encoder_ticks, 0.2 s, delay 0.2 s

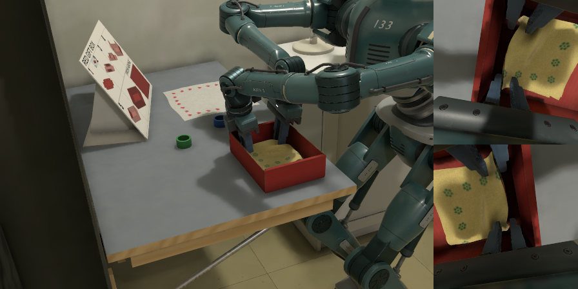R joints 94 23 -105 121 -99 83 -79, 338 -61 810, 10 -11 -99, -3 -99 10, 17. L joints 90 4 -101 76 104 -76 -113, 436 -66 810, -17 -11 -98, 3 99 -12, 17. Torso joints 299. Base. Camera 919 1026 1488, -30 -82 -49, -92 37 -7
3114,2305,850,3429,922,2996,1149,17,3070,2092,896,2912,3235,1180,765,17,299,0,0,2048

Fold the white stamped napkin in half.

3157,2306,900,3438,987,3030,1143,20,3107,2104,929,2924,3260,1129,772,20,299,0,0,2048
